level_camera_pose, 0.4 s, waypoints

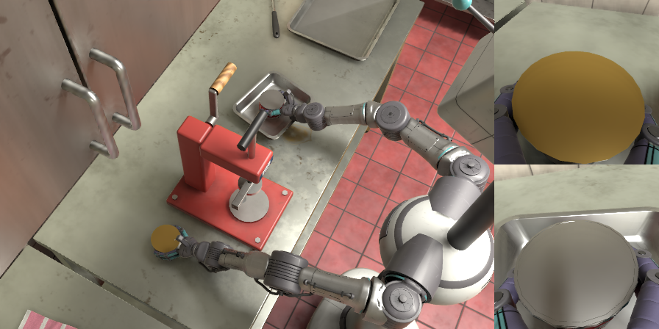R 93 1357 963, -71 41 57, 63 -1 78, 67, tips 0 -40 96, 8 38 97, -8 39 97. L -193 1372 523, -84 39 38, 41 0 91, 72, tips 0 42 96, 8 -41 97, -8 -41 97. Camera 1403, 1 88 48, 100 -2 0
R523839491429541557563499578067t500500500i500500500m500500500 L452843381416539538541500591072t500500500i500500500m500500500

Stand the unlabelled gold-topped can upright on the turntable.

R523843491429541557563500578052t500536494i500468495m500467496 L452843381416539538541500591053t500471500i500522501m500523501
